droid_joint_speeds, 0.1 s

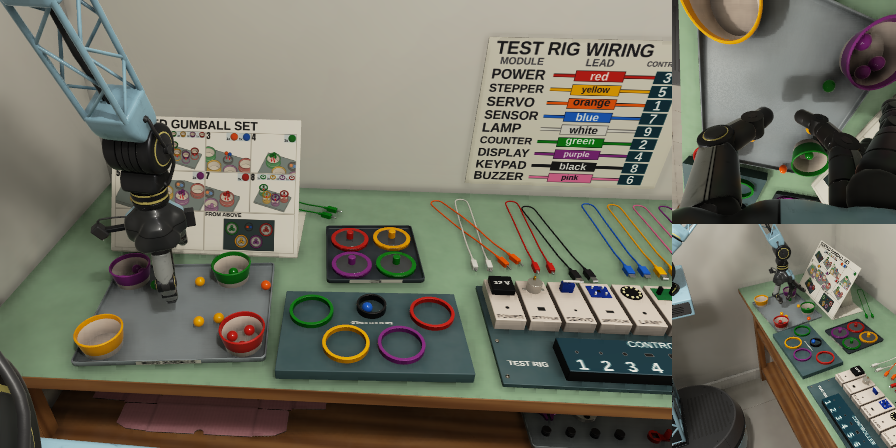R joints -22 46 -12 111 21 25 -28, 659 127 68, 1 0 -100, 93 37 1, 28, tips 0 -27 176, 30 123 158, 0 25 179, -30 122 159. Torso joints 589. Camera -47 -240 679, 84 7 -54, 9 -100 1

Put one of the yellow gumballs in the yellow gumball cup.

[0.34, -0.06, 0.19, 0.20, -0.19, -0.10, -0.52, 0.81, 0.000, 0.000, 0.000, 0.000, 0.000, 0.000, 0.000, 0.000, 0.000, 0.000, 0.000, 0.000, 0.000]
